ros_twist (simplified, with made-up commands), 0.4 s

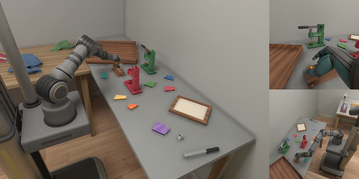R 508 458 881, 44 56 -71, 79 -62 0, 22, tips 13 15 105, 13 64 106, 5 37 62. Base. Camera 106 -688 1473, 36 73 -58, 90 -43 3

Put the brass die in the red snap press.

twist: {linear: {x: 0.006, y: -0.009, z: -0.040}, angular: {x: 0.00, y: 0.00, z: 0.00}}
gripper: {position: 0.023}
thumb: {thumb_x: 0.000, thumb_y: 0.000, thumb_z: 0.000}
index: {index_x: 0.000, index_y: 0.000, index_z: 0.000}
middle: {middle_x: 0.000, middle_y: 0.000, middle_z: 0.000}
cmd_vel: {linear: {x: 0.000, y: 0.000}, angular: {z: 0.000}}
